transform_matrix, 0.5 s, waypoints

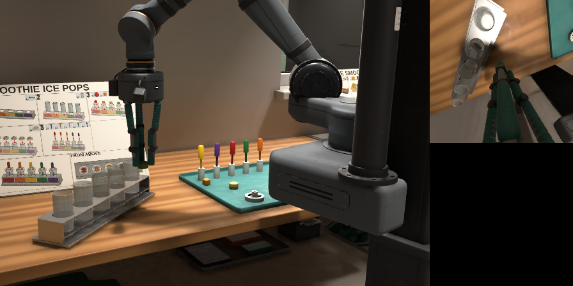R 490 222 132, -1 -1 -100, 13 -99 1, 23. Base. Camera -497 865 445, 73 -64 -23, -65 -76 2
matrix: 0.992 0.128 -0.010 0.490 0.128 -0.992 -0.008 0.222 -0.011 0.006 -1.000 0.132; gripper: 0.023
base: 0.000 0.000 0.000

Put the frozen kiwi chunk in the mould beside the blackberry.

matrix: 0.991 0.137 -0.004 0.504 0.137 -0.991 0.003 0.353 -0.004 -0.004 -1.000 0.135; gripper: 0.022
